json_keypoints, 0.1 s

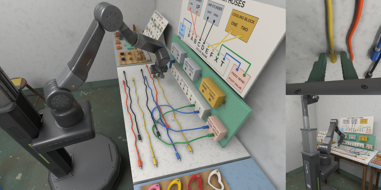R 660 167 819, 5 43 -90, -99 12 0, 25. Base. Camera 278 -635 1439, 24 70 -68, 94 -33 0
{"arm": {"points": [653.9, 114.8, 927.3, 682.6, 163.9, 819.3, 637.9, 169.5, 819.3]}, "base": [0.0, 0.0, 0.000]}

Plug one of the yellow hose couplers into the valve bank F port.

{"arm": {"points": [653.8, 116.3, 924.4, 682.6, 165.5, 816.5, 637.9, 171.0, 816.4]}, "base": [0.1, 0.0, 0.000]}
